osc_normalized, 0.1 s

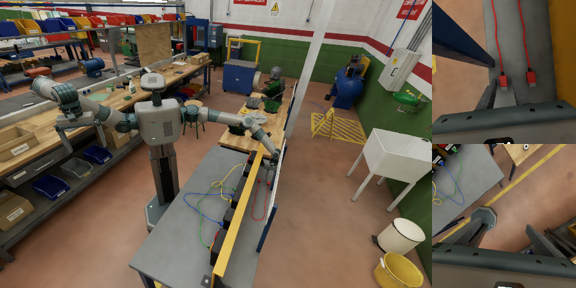R 456 -380 631, 0 0 -100, 0 -100 0, 128. L 511 763 25, 21 -16 -96, -66 -75 -1, 40. Base. Camera 1347 -127 1210, -73 34 -59, 38 92 5

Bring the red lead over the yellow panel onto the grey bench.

[0.000, 0.000, 0.000, 0.000, 0.000, 0.000, -1.00, 0.000, 0.000, -0.003, 0.000, 0.000, 0.000, 0.38, 0.000, 0.000, 0.000]
